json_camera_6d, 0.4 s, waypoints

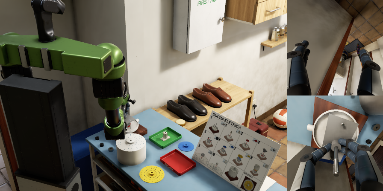R -119 120 2091, 2 87 49, -44 45 -78, 13, tips 0 -15 144, 12 16 145, -12 15 145. L -836 -44 2183, -20 56 81, -37 72 -59, 126, tips 0 75 145, 12 -74 147, -12 -74 147. Base. Camera 2129, -2 -87 -49
{"right": {"position": [-0.119, 0.120, 2.091], "rotation": [0.896, 0.206, -0.393, -0.443, 0.448, -0.777], "gripper": 0.013, "thumb": [0.000, -0.015, 0.144], "index": [0.012, 0.016, 0.145], "middle": [-0.012, 0.015, 0.145]}, "left": {"position": [-0.836, -0.044, 2.183], "rotation": [0.909, 0.412, -0.065, -0.368, 0.721, -0.587], "gripper": 0.126, "thumb": [0.000, 0.075, 0.145], "index": [0.012, -0.074, 0.147], "middle": [-0.012, -0.074, 0.147]}, "base": [0.000, 0.000, 0.000]}

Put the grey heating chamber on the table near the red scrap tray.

{"right": {"position": [-0.120, -0.015, 2.013], "rotation": [0.892, 0.209, -0.400, -0.451, 0.445, -0.774], "gripper": 0.000, "thumb": [0.000, -0.006, 0.140], "index": [0.012, 0.009, 0.144], "middle": [-0.012, 0.008, 0.143]}, "left": {"position": [-0.836, -0.044, 2.183], "rotation": [0.909, 0.412, -0.064, -0.368, 0.721, -0.587], "gripper": 0.126, "thumb": [0.000, 0.075, 0.145], "index": [0.012, -0.074, 0.147], "middle": [-0.012, -0.074, 0.147]}, "base": [0.000, 0.000, 0.000]}
